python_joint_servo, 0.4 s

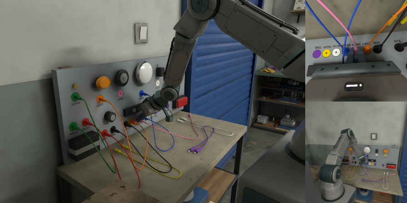R joints -10 51 -15 104 -33 -24 34, 719 11 93, 70 10 -70, -14 99 0, 11. Torso joints 566. Base. Camera 7 620 453, 69 -67 -29, -69 -72 0
arm.servo_j([-0.178, 0.896, -0.259, 1.819, -0.576, -0.427, 0.593])
arm.gripper.move(0.011)
torso.move(0.566)
base.move(0.000, 0.000, 0.000)

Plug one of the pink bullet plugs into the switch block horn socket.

arm.servo_j([-0.179, 0.894, -0.260, 1.823, -0.575, -0.429, 0.592])
arm.gripper.move(0.026)
